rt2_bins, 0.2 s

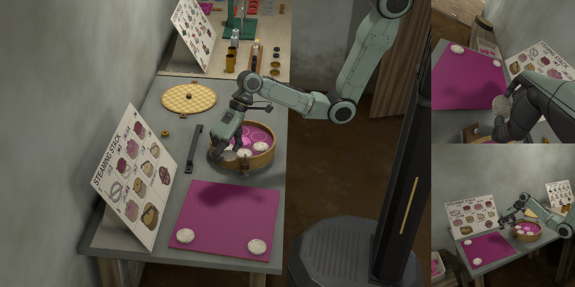R 516 277 110, 0 1 -100, 46 89 1, 31, tips 21 21 133, 22 90 133, 8 54 76, -13 51 67. Base. Camera 176 1644 1214, 22 -77 -60, -96 -27 0

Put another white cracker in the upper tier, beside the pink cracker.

0 140 94 127 128 128 140 219 128 128 128 128 128 128 128 128 128 128 128 128 128 128 128
